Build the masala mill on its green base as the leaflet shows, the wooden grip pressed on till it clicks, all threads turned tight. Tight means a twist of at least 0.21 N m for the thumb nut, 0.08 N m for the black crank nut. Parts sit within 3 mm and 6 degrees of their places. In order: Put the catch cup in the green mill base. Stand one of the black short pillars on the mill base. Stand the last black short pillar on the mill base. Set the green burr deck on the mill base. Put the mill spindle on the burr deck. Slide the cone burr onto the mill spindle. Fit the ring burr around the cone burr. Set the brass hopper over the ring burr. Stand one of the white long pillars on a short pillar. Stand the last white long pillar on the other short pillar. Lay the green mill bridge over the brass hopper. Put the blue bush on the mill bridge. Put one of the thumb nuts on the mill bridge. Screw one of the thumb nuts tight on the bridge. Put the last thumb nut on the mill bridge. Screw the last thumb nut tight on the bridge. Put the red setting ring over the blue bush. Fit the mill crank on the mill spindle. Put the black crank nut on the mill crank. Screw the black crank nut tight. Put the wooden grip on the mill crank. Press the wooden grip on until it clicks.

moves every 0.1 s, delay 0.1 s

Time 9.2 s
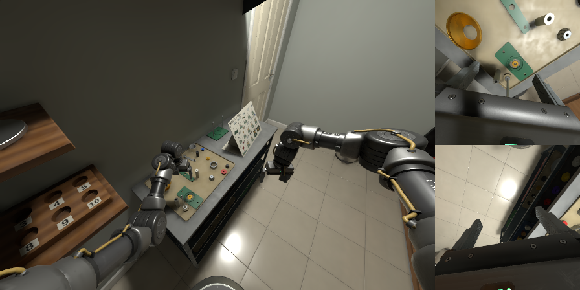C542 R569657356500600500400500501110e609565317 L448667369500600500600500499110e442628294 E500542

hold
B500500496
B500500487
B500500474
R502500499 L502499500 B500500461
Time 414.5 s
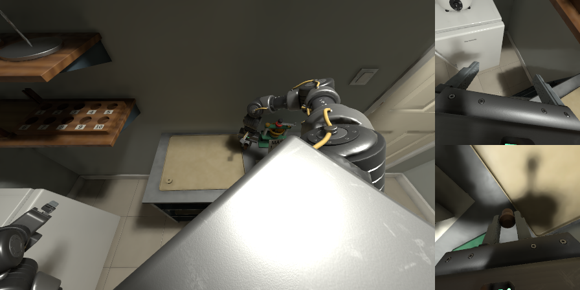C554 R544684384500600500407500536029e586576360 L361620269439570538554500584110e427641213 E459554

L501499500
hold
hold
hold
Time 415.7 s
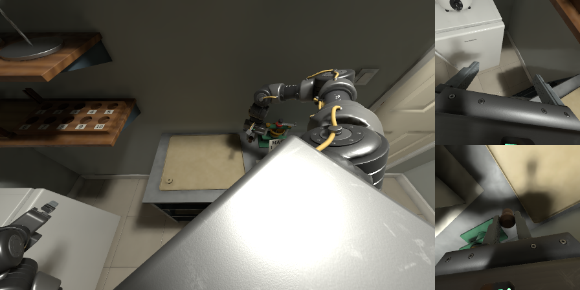C554 R552664386500600501405499531029e598564357 L361620269439570538554500584110e427641213 E459554

R540465514500494500500
R542466514500494499500
R542469515500494499500
R544471515500494500500
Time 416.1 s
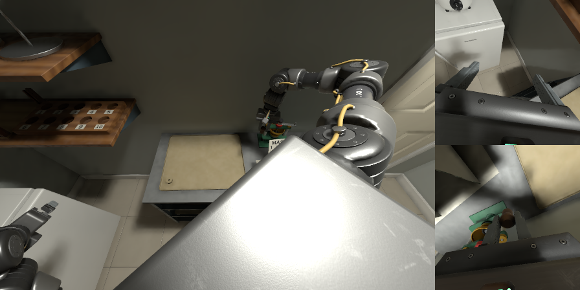C554 R568650392500600500403500523029e606556351 L361620269439569538554500584110e427641213 E459554

R546475516500493500500
R548479516500493500500
R549485517500493499500
R550489517500494499500
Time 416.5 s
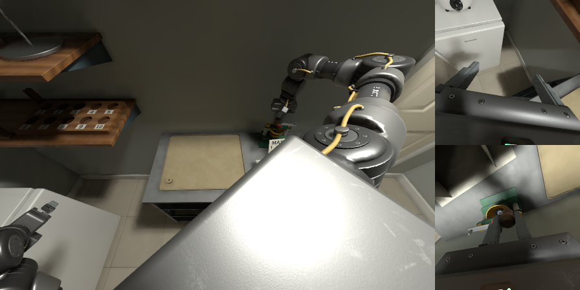C554 R586641398499600500401499514029e611552347 L361620269439570538554500584110e427641213 E459554

R551493518500494499500
R551497517500494500500
R546502516501494500500
R539507513501495499500
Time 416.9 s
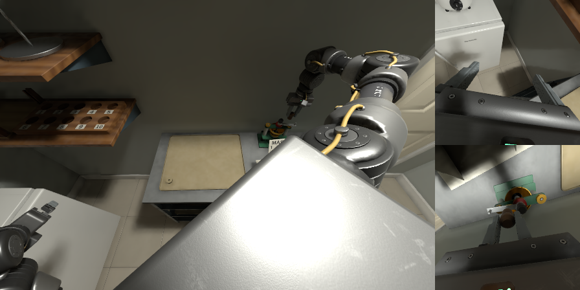C554 R606638405499600500400499506029e610553348 L361620269439570538554500584110e427641213 E459554

R525511509
R511512504500498499500
R502509501
hold
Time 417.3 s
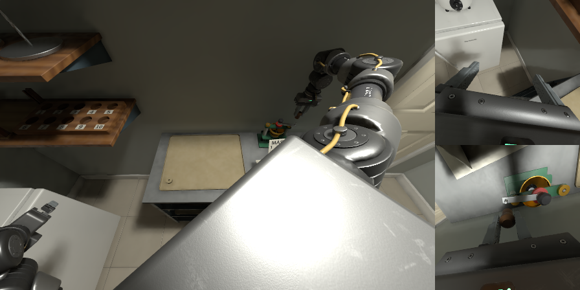C554 R615643408500600500400500502029e607556350 L361620269439570538554500584110e427641212 E459554

hold
hold
R500500497500500501500
R499501494500500502500
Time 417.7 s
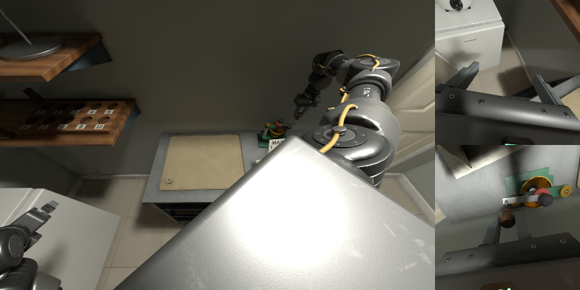C554 R615643408500600500400500501029e607556350 L361620269439570538554500584110e427641213 E459554

R500502490500500503500
R500503488500500504500
R500506490
R500508495
